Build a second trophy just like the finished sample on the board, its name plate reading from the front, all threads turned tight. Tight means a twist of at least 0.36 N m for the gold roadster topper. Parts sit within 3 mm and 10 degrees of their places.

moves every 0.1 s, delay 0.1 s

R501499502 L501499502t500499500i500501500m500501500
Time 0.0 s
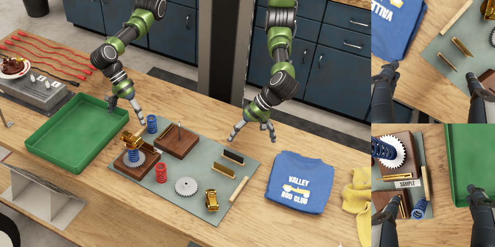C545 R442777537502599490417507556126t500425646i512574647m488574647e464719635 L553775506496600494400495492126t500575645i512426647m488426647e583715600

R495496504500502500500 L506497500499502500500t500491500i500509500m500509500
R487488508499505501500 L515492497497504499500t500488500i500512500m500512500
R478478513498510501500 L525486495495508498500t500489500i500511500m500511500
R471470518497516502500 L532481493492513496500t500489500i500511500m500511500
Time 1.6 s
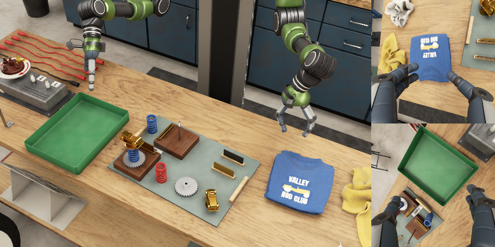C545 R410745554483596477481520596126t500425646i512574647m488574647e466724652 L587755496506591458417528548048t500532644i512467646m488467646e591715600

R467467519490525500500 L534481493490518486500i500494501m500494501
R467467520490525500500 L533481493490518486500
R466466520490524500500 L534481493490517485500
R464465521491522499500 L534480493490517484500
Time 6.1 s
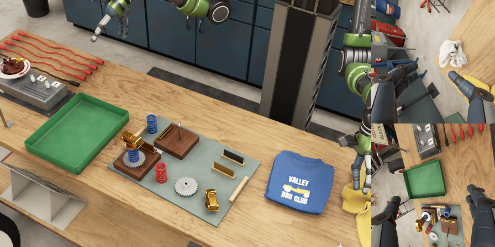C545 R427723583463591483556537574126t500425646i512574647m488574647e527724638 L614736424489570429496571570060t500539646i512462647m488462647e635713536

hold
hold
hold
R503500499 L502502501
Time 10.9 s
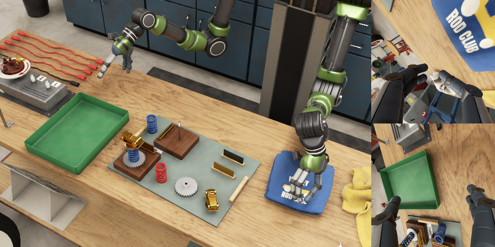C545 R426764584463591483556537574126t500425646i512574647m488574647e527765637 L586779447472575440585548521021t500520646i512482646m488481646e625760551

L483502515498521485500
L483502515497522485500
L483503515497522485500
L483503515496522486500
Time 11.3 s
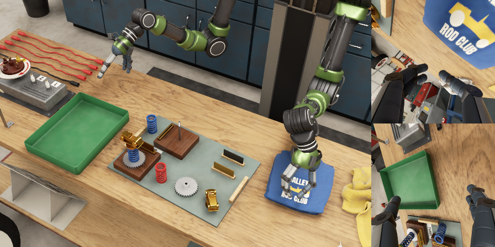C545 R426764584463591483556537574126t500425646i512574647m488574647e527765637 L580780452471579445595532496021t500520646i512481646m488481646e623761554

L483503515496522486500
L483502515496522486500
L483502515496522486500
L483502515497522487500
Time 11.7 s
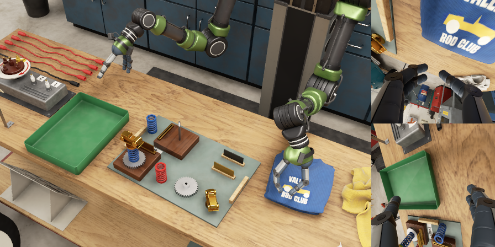C545 R426764584463591483556537574126t500425646i512574647m488574647e527765637 L575780456471581449595519476021t500520646i512481646m488481646e623762557

L483502515497522487500
L483502515497522487500
L483502514497523488500
L483502514497523488500
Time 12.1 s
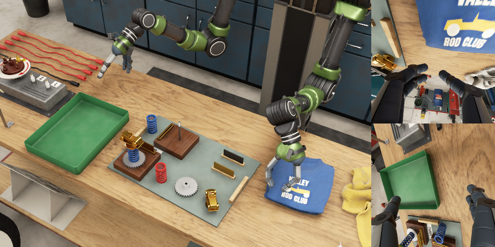C545 R426764584463591483556537574126t500425646i512574647m488574647e527765637 L569781460471583453588504453021t500520646i512481646m488481646e623763560

L483503515497523489500
L483503515498524489500
L484502515498524489500
L483501514499524490500
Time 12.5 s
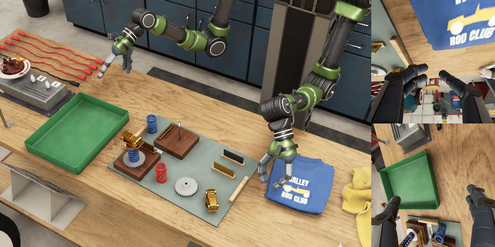C545 R426764584463591483556537574126t500425646i512574647m488574647e527765637 L564782464470586458574493433021t500520646i512481646m488481646e623764563

L483502514499524490500
L483502514500525491500
L484503514501525492500
L484502514501525493500
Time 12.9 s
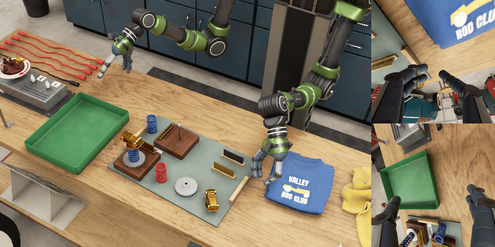C545 R426764584463591483556537574126t500425646i512574647m488574647e527765637 L558782469470589465553485416021t500520646i512481646m488481646e623764565

L484502514502525493500
L484502514502525494500
L484502513503526495500
L484502513504526496500
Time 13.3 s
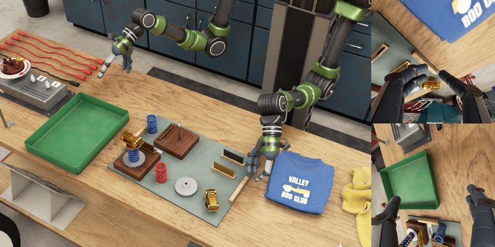C545 R426764584463591483556537574126t500425646i512574647m488574647e527765637 L553783473469592476528484405021t500520646i512481646m488481646e623764565

L485502512505526497500
L485501512505525498500
L485501512506525500500
L484502513507525501500
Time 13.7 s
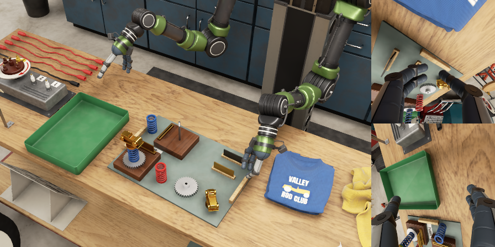C545 R426764584463591483556537574126t500425646i512574647m488574647e527765637 L547783477468594489500489401021t500520646i512481646m488481646e622764563

L484502513507525502500
L484502513507525503500
L482502514508525504500
L480503516509525504500
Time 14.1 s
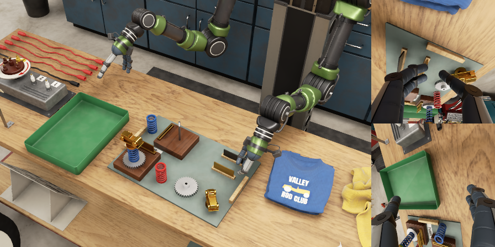C545 R426764584463591483556537574126t500425646i512574647m488574647e527765637 L542784481465594505474496404021t500520646i512481646m488481646e621762560

L478503517509523505500
L476502518509521505500
L477503519508516504500
L480502517506512503500
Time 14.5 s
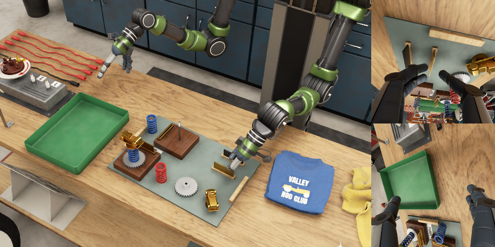C545 R426764584463591483556537574126t500425646i512574647m488574647e527765637 L535785486465591523452503413021t500520646i512481646m488481646e618760556

L487502513
L493501507502504501500
hold
hold
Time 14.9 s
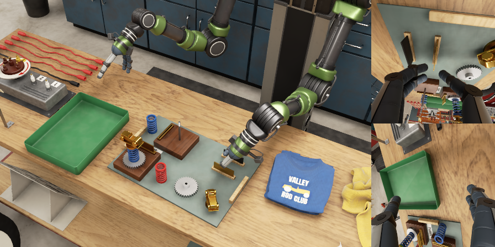C545 R426764584463591483556537574126t500425646i512574647m488574647e527765637 L530785490465589529445506417021t500520646i512481646m488481646e616759554

hold
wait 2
L502509501
L502518501
L502526501
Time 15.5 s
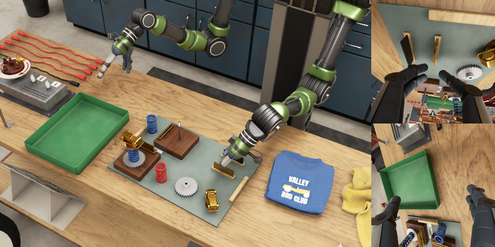C545 R426764584463591483556537574126t500425646i512574647m488574647e527765637 L530786490465589530444506417021t500520646i512481646m488481646e615759554

L502529501
L501526501
L501522501
L501514501
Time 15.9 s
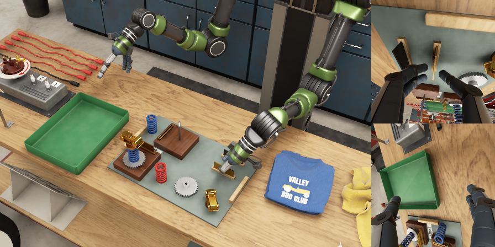C545 R426764584463591483556537574126t500425646i512574647m488574647e527765637 L530794490465589530444506417021t500520646i512481646m488481646e616760555

hold
hold
hold
hold
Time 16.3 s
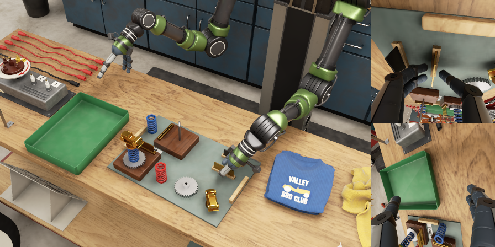C545 R426764584463591483556537574126t500425646i512574647m488574647e527765637 L530797490465589530444506417021t500520646i512481646m488481646e617760556

Lt500495500i500503501m500503501
Li500504501m500504501
Lt500494500
Lt500494500i500506500m500506500
Lt500494500i500506500m500506500
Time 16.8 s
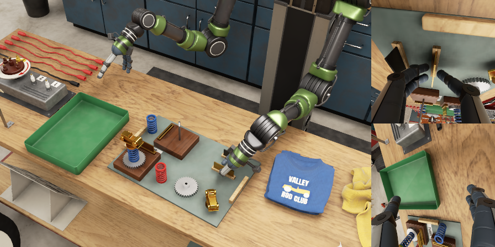C545 R426764584463591483556537574126t500425646i512574647m488574647e527765637 L530797490465589530444506417014t500515646i512484647m488484647e617760556

Lt500494500i500506500m500506500
Lt500494500i500506500m500506500
Lt500495500i500506500m500506500
L502499501t500498499i500502499m500503499
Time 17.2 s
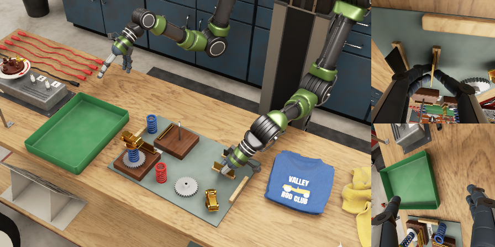C545 R426764584463591483556537574126t500425646i512574647m488574647e527765637 L530797490465589530444506417001t500509646i512491647m488491648e617760556

L502491501t500495497i500504498m500504498
L500481502500498500500t500492495i500506496m500506496
L492468509499494499500t500491495
R501500501 L482460517498489497500t500491496i500507497m500508497
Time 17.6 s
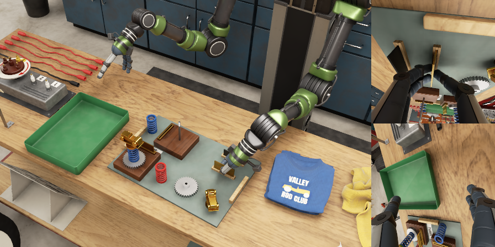C545 R426764584463591483556537574126t500425646i512574647m488574647e527765637 L530794490465589529445506417000t500508645i512492647m488492647e616760556

L475459523498483496500
L473463525497479495500
L472468526497476495500
L472471526497475496500
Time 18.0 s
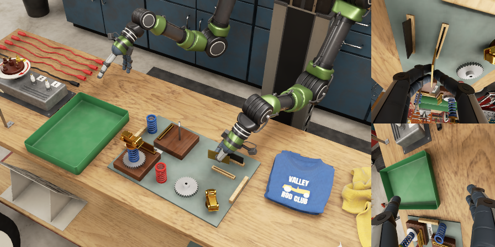C545 R426764584463591483556537574126t500425646i512574647m488574647e527765637 L524783495465591523457506410000t500508645i512492646m488492647e613759558

L472473526497475497500
L472474526497475497500
L472475527497475498500
L471477527497475499500
